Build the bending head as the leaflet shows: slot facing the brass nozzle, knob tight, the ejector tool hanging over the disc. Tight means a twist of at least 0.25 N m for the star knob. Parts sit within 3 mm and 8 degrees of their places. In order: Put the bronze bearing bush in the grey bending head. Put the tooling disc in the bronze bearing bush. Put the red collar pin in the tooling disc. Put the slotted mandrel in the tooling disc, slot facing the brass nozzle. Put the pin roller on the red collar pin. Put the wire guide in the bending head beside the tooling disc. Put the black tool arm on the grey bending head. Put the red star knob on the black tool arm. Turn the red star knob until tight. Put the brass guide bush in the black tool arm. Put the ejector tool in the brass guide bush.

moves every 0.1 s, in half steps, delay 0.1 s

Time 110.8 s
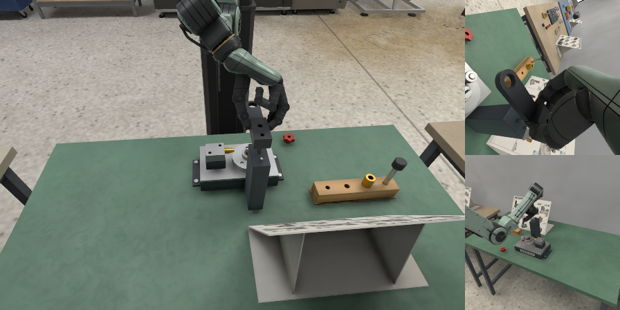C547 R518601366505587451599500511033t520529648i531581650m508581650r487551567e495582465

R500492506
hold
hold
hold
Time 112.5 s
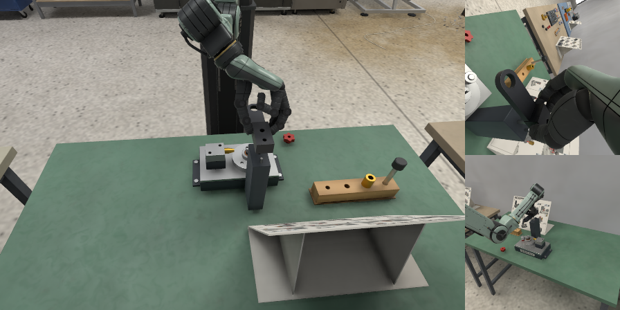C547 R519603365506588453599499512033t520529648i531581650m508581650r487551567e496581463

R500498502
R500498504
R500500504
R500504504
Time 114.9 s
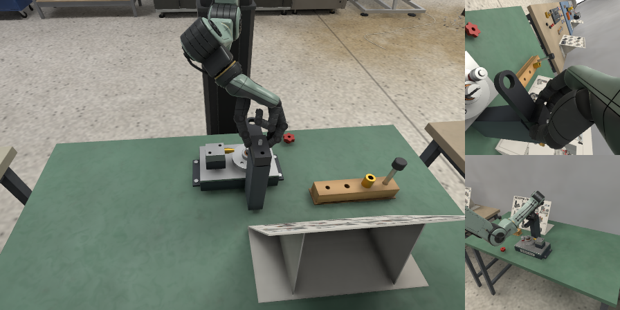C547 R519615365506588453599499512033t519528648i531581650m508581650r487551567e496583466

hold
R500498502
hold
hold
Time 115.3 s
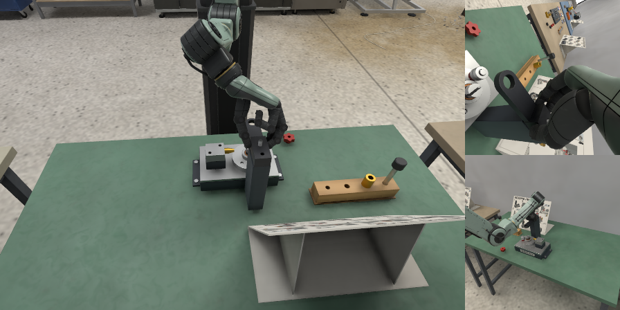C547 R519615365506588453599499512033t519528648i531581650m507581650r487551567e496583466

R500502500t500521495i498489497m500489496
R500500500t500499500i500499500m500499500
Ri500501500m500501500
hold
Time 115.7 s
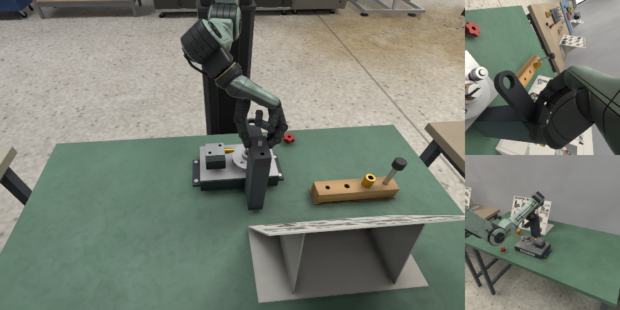C547 R519615365506588453599499512036t519526649i531582650m508582650r487551567e496583466

Rt500501500i500501500m500501500
Rt500500499i500501500m500501500
Rt500496500i500505500m500505500r500500501
Rt500494499i500509499m500509499r500498505
R500502500t500492500i500510499m500510499r500499506
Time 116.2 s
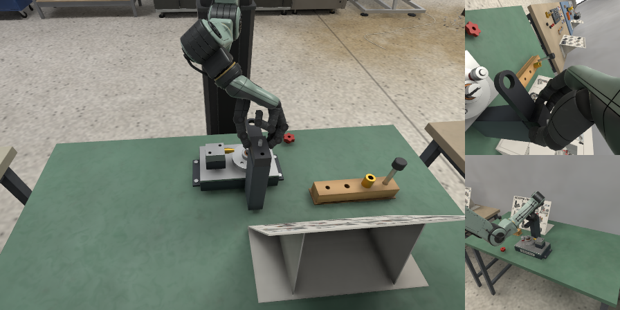C547 R519615365506588453599499512041t519525648i531584650m508584650r487552568e496583466

Rt500495500i500506500r500499506
R502502500m500502500r500499506
Rt500500501r500499505
R500500500r500499504
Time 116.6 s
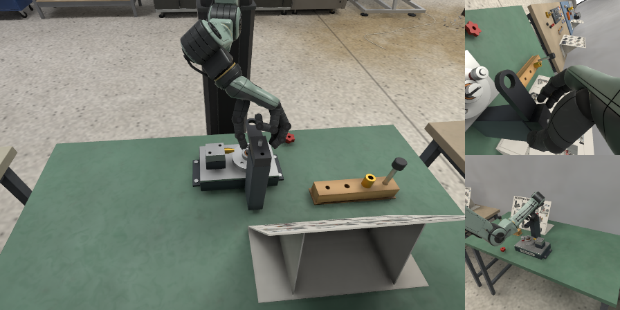C547 R519615364506588453599499512057t519518648i531594650m508594649r487550575e496583466

Rt500501500
R500490504
R497472514r500500501
R497460522
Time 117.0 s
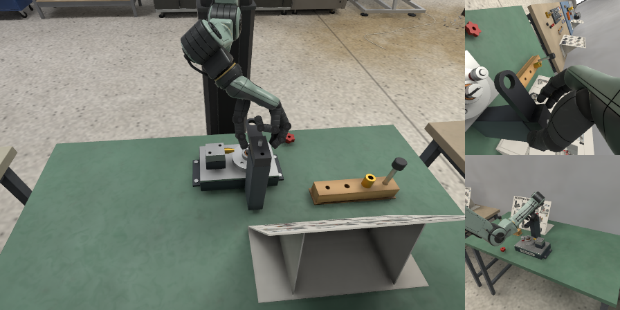C547 R519615365506588453599499512056t519519649i531594650m508594650r487549579e496583466

R497458524
R499470518
R500486508
hold
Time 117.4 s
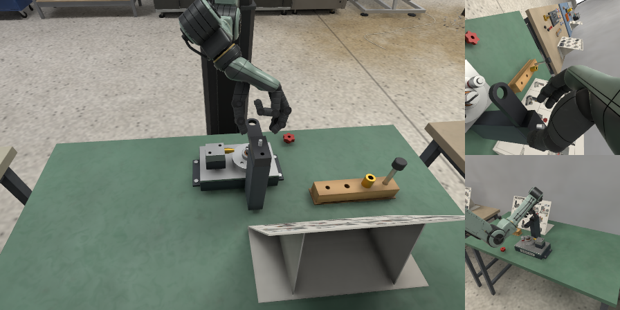C547 R519606369506588453599499512056t519519649i531594650m508594650r487549580e496584468

hold
hold
Rt500499500i499502500m500499500
Rt500492502i497509502m499489496
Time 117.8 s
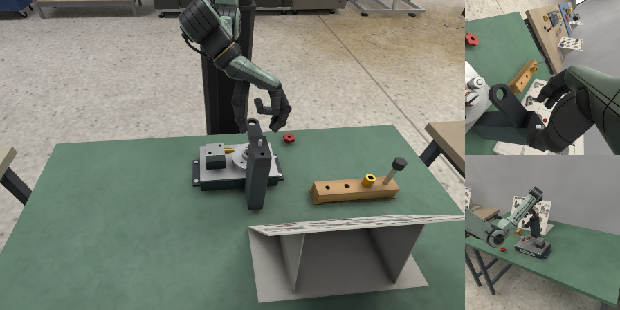C547 R519606369506588453599499512056t519519649i531594650m508594650r487549580e496584468

Rt500481501i494519501m499470477
Rt500475500i491525499m500463454
Rt501477497i493520497m501474449
Ri495511497
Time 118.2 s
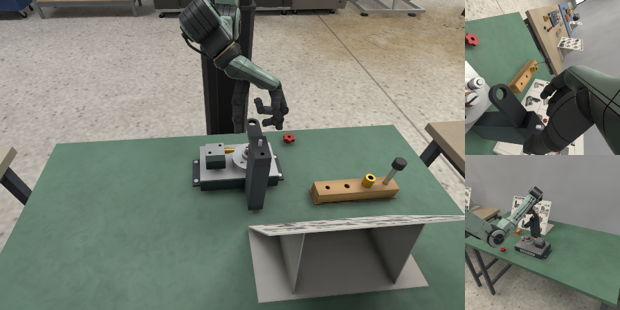C547 R519606369506588453599499512069t519500650i525614651m506562624r487549580e496584468

Rm501499487
Rm500499496
hold
hold
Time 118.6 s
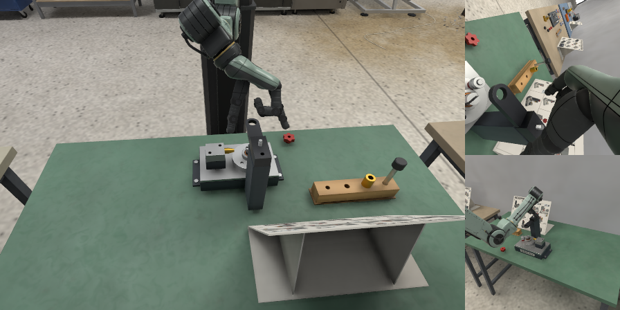C547 R519606369506588453599499512082t520487647i520623649m508553591r487549580e496584468

R513500515506500500500t499502501i499500500m500500499
R527498533514502503500t499505502i499498501
R543498556524504503500t500507502
R557500571530506503500t500513502i500491502m500500498r500500498
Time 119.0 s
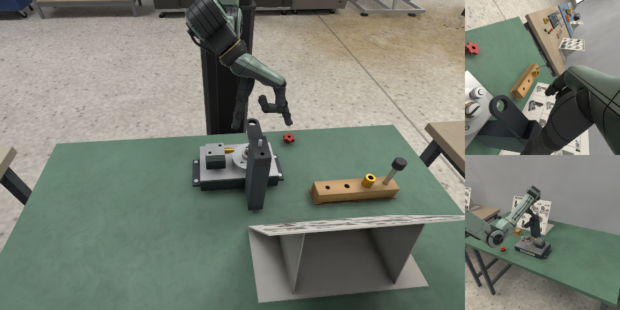C547 R522606375505591459599500511078t519490648i519622649m508552590r487549580e497584469

R563506575534506504500t500503500i500497500m500500501r500499500
R563514575538506502500t500502499i500495500m500500501r500500501
R557526571540508502500t500500499i500497499m500500501r500500501
R553540566536508502500t500504500i500495500
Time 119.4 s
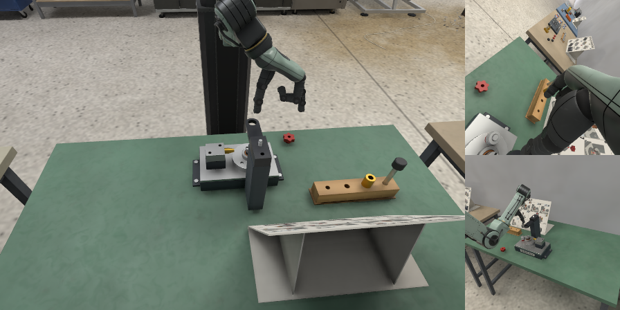C547 R536609392501599484600500505068t520497649i519615650m508552590r487548580e503587472

R549554562524504501500t500505500i500495500
R547568562512502499500t500506500i500493500
R541580556504504498500t500508500i500495500
R534590548t500509500i500495500
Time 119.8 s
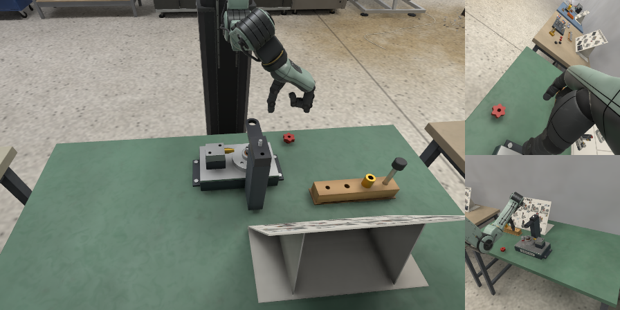C547 R546622407500600500600500502058t520503649i519607650m508552590r487548580e507591480

R528596539t500510500i500495500
R525600533498502498500t500509500i500494500
R521596527t500503500i500495500
R519586525498502500500t500503500i500495500
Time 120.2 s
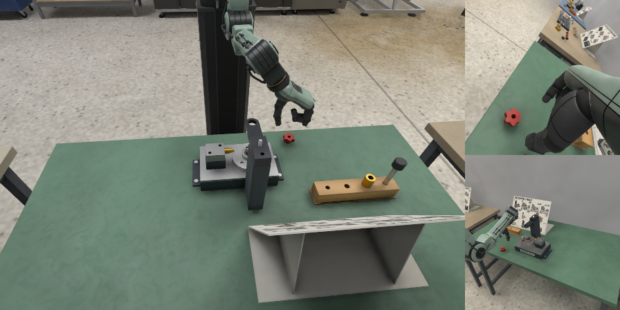C547 R553643415500600500600500500043t520514649i519601650m508552590r487548580e507595493

R513562519t500503500i500495500
R509540512i500495500
R504518504t500503500i500495500
Rt500509499i501491499m500500499r500500499
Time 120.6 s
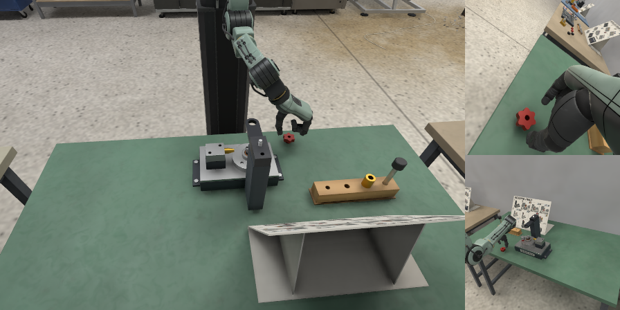C547 R555656419500600500600500499037t520517649i519595650m508552590r487548580e508597498

R500500500t499500500i500499500m500501500r500500499
Rt500503500i500497500m500501500
R500502502t500497500i499503500m500500501r500500501
R500512508502502500500
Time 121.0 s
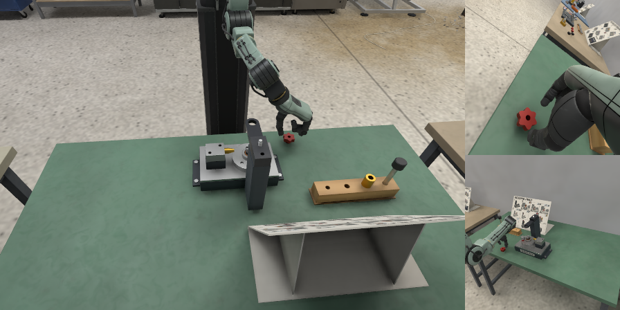C547 R555656419500600499600500499032t519521649i520591650m508553589r487548579e507597499

R501524514i500502500
R501528514
R500528508
R500524504
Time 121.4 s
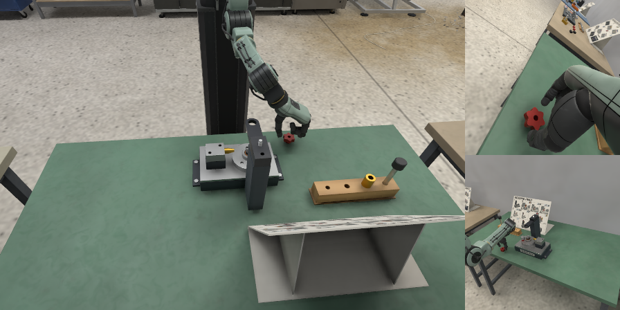C547 R556661422500600500600500498034t519519648i520593650m508553590r487548580e507597500

R500520502
R500512500
hold
hold
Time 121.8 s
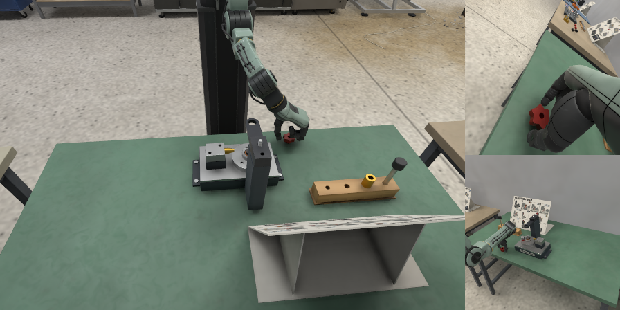C547 R555665422500600500600500498034t519519648i520593650m508553590r487548580e507597500

R500500500500502500500t500502500i500499500
R500500500t500506500i500496500
Rt500509500i500492500
Rt500511500i500490500
Rt500510500i501489500
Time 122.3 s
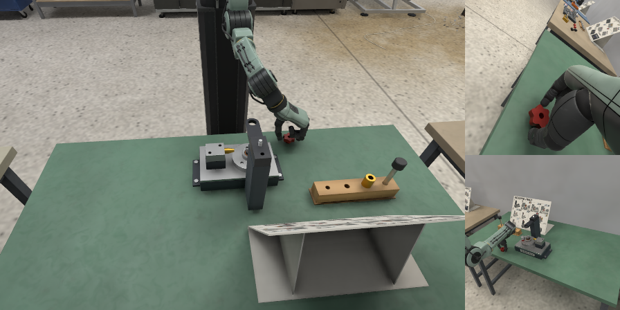C547 R555665422500600500600500497027t519524649i520589650m508552590r487548580e507597501

Rt500510500i501489500
Rt500500499i500498499m500500499r500500499
Rt501505498i501494498m500500497r500500497
Rt501510497i501490497m500499496r500500496
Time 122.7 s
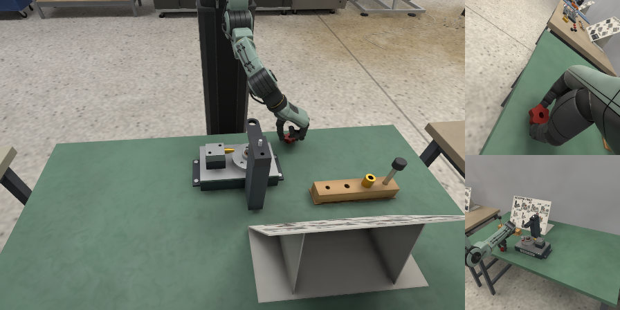C547 R556665422500600500600500497019t519530649i520583651m508552590r487548580e507597501

Rt501512498i501490498m500500496r500500496
Rt501513498i501488498m500500496r500500496
Rm500500496r500500497
Rm500500496r500500497
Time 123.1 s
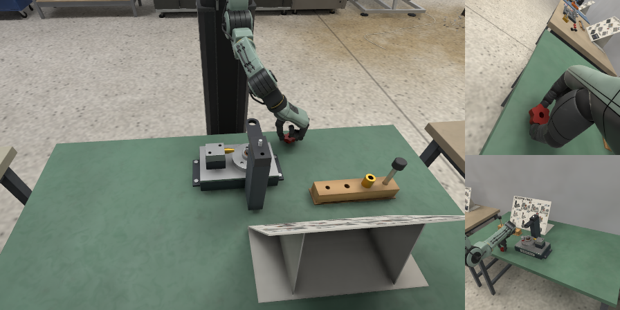C547 R555665422500600500600500497018t520530648i520583650m508552585r487549575e507597501

Rm500500496r500501497
hold
R500496500i502488497m500500496r500501497
R498480496
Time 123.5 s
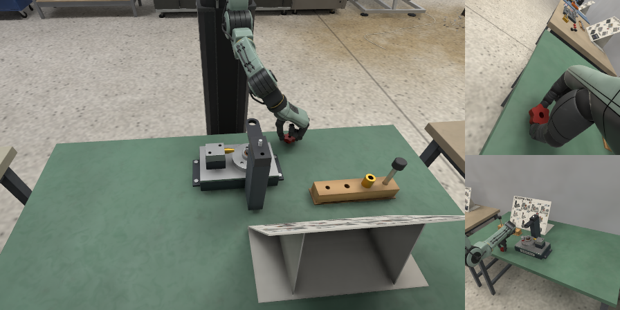C547 R555665422500600500600500497018t520530649i520583650m508552580r487549571e507597501

R494464492m500501497r500501497
R489448481500506500500
R481436469500514500500
R474424457500522500500t501512497m500501499r500501499
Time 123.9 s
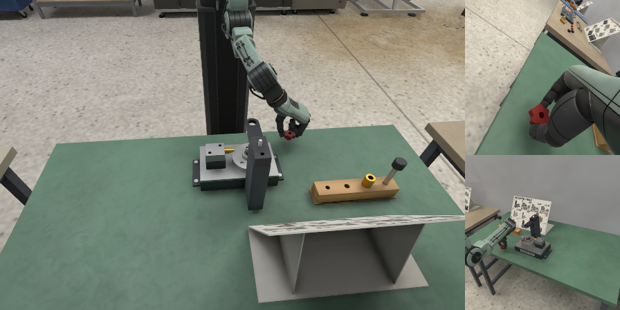C547 R554657420500600500600500495019t520530649i520582650m508553576r487550568e507597500

R470416449502526500500
R466414444502526500500
R465414442500526500500
R465416442500526502500
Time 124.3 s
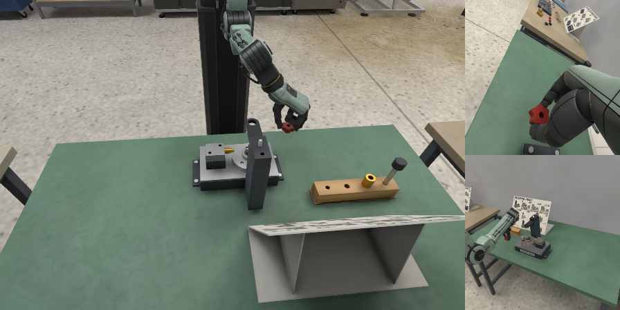C547 R548639409501600500597500477019t520530649i520582650m508554575r487551567e506596495

R467416440500528502500
R467416440500528500500
R465416440500526500500
R463418438500526500500
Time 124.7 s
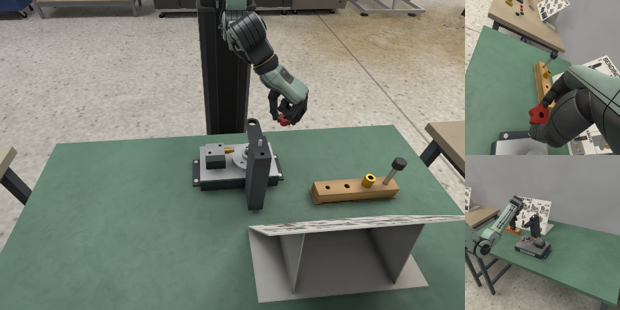C547 R540621396500600500590500457019t520530649i520582650m508554575r487551567e505592485

R461420436500528502500
R461426432500528502500
R457434428500528500500
R454452422500528500500
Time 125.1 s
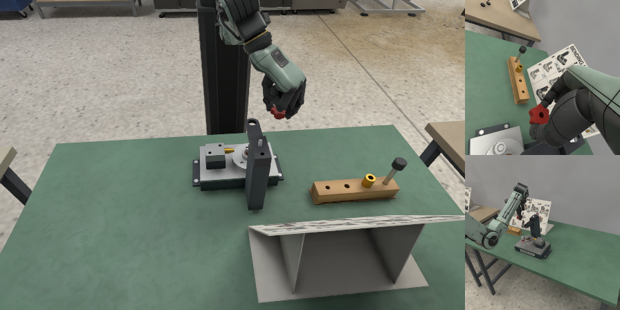C547 R532603382500600500580500439019t520530649i520582650m508554575r487551567e503586471

R452472420500528502500
R457496430498524502500
R466516444498518500500
R481528467498510500500
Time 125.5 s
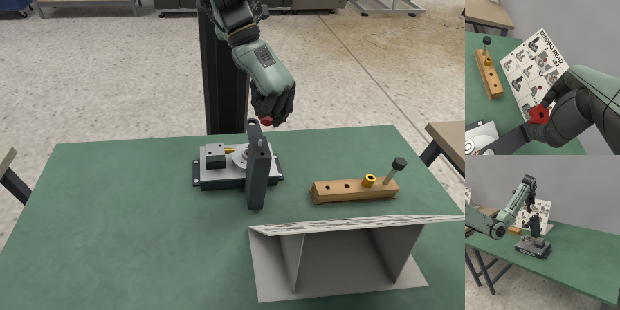C547 R522596365500600501566501424019t520530649i520582650m508554575r487551567e501579460

R493530488
R498520498
hold
hold
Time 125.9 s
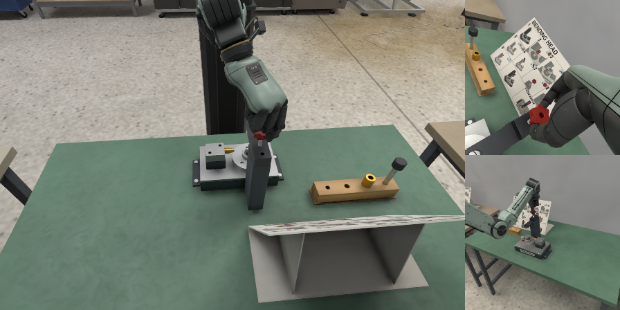C547 R519602360500600501562500422019t520530649i520582650m508554575r487551567e500578459

R502502502
hold
R504504500
R502506500
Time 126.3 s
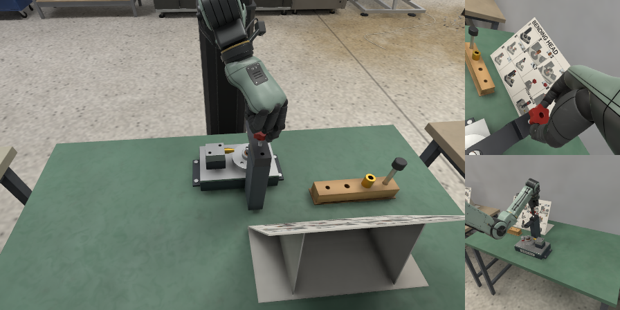C547 R519602360500600500562500422019t520530649i520582650m508554575r487551567e500578459

R500508500
R500506500
R500504500
R500504500
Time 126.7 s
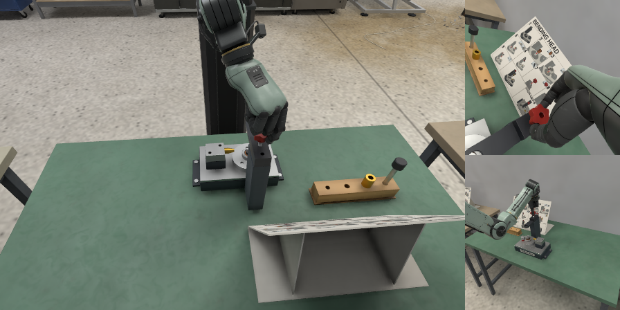C547 R519603360500600500562500422019t520530649i520582650m508554575r487551567e500579460

R500504500
R500504500
R500504500
R500506500
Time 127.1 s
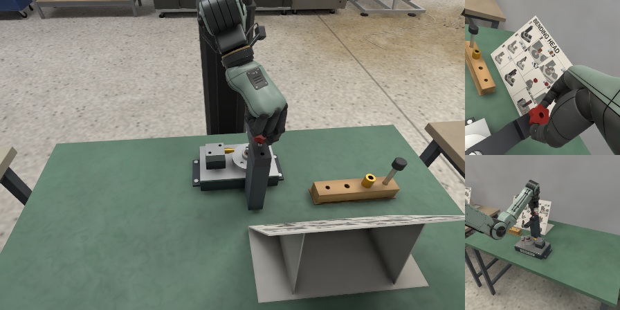C547 R519604360500600500562500422019t520530649i520582650m508554575r487551567e500579460

R500508500
R500508500
R500506500
hold
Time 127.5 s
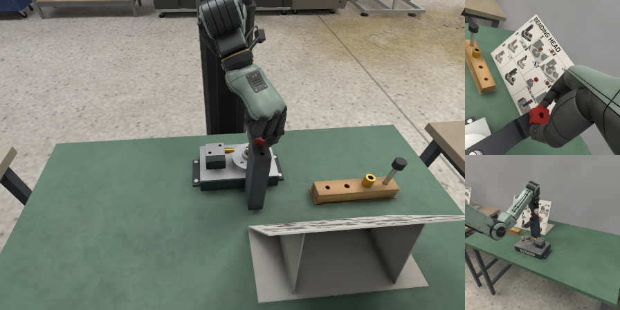C547 R519606360500600500562500422019t520530649i520582650m508554575r487551567e500579461

hold
R502504500500530500500
R502504500500562500500
R502504502500574500500
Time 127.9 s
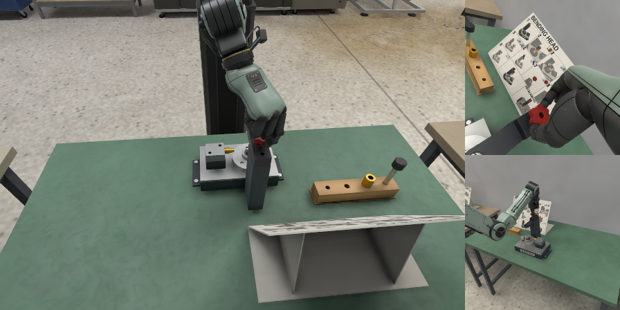C547 R519606360500600500555500416019t519530648i520582650m508554575r487551567e501580462

R502504502500576502500
R502504500500574502500
R500504500500574502500
R500504500500574502500
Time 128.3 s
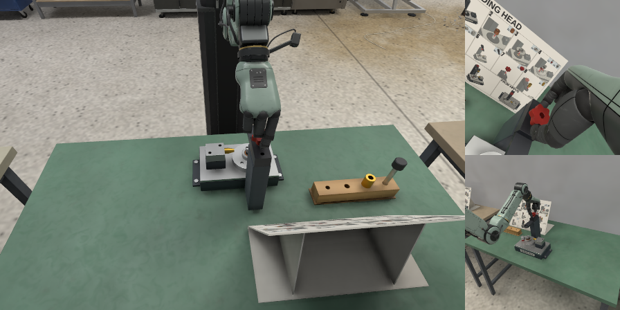C547 R519606360501600500502500400019t518530648i520582650m508554575r487551567e507584468

R502504500500576502500
R502504500500576502500
R502504500502576502500t504512498
R502504500502580500500
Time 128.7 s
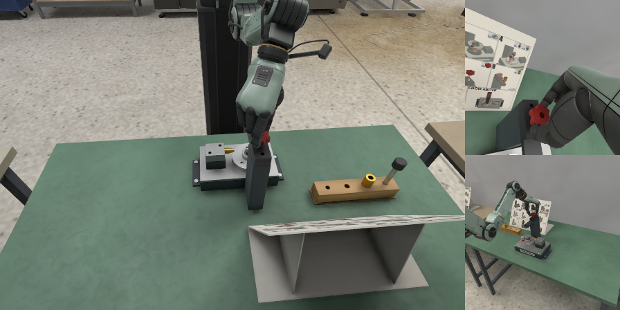C547 R519606360501600500448500415019t518530648i520582650m508554575r487551567e514582466

R502504500502584502500
R502504500502582502500
R502504498502578502500
R502504500502574502500
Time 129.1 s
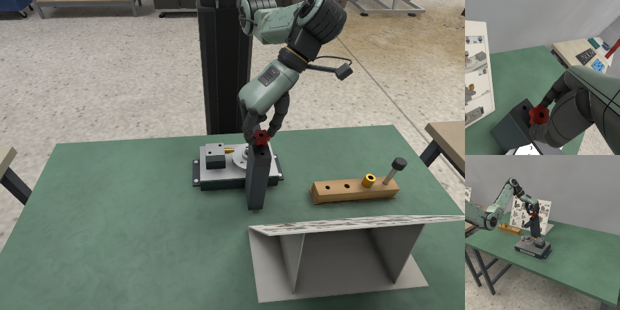C547 R519606360501600500408501460019t520530649i520582650m508554575r487551567e522573455

R500502500500550502500
hold
R500502500502504500500
hold
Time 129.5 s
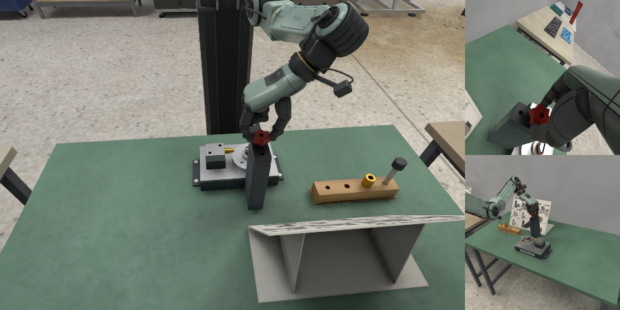C547 R519606360500600499400500495019t520530649i520582650m508554575r487551567e525564447

hold
Rt502511498i501490498
Rt500504499i500496499
Rt500499500i500501500
hold
Rt500499500
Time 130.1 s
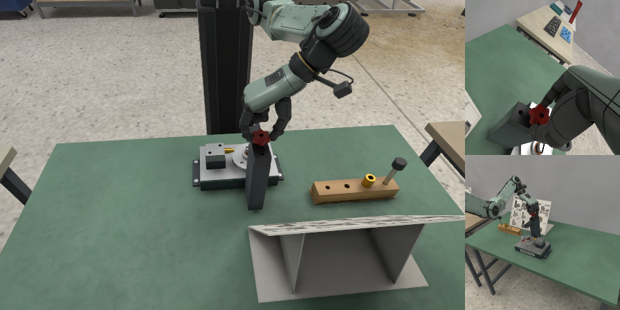C547 R519606360500600500400500496021t520529649i520584650m508554575r487551567e525563447

R500502500i500501500
Rt501498500i500502500
Rt501493500i500506500m500499503r500499502
Rt500490500i500509500m500498508r500498506
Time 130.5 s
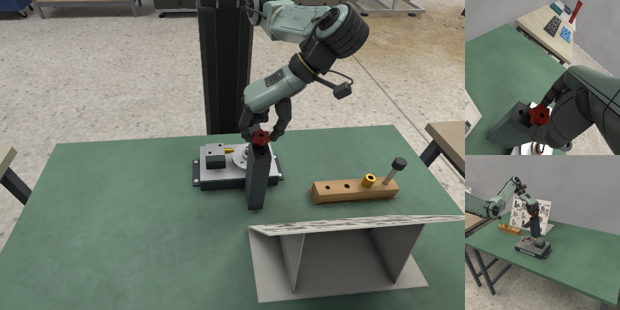C547 R519607360500600500400500496024t520527649i520586650m508554575r487551567e525563447

Rt499491500m500498509r500499508
Rt499495500m500499508r500499507
Rm500500506r500499506
R500500498m500501504r500499504
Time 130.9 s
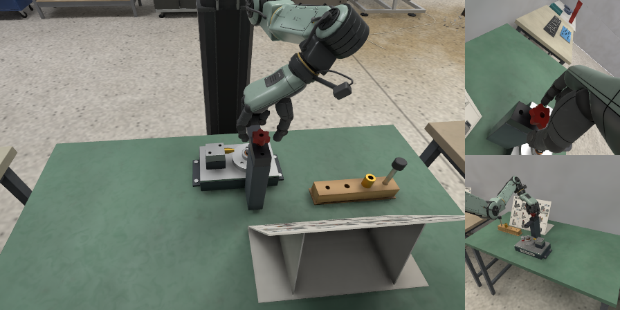C547 R519607360500600500400500496036t520518649i520594650m508552586r487549576e525563447

R507500482m500501503r500499503
R516498463
R522498451r500500501
R534500459i499501500
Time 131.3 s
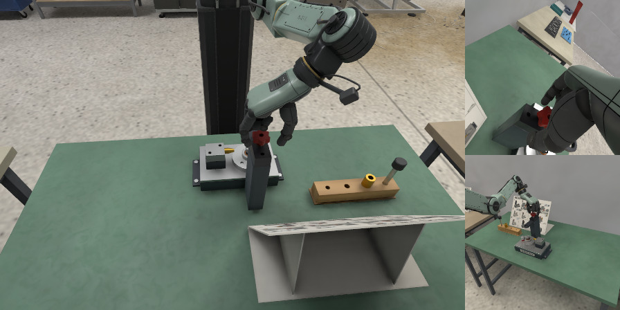C547 R521606355500600501400500496037t519517649i520594650m508553589r487548579e527558443

R563498487
R569498513
R535498528
R495500526498498500500
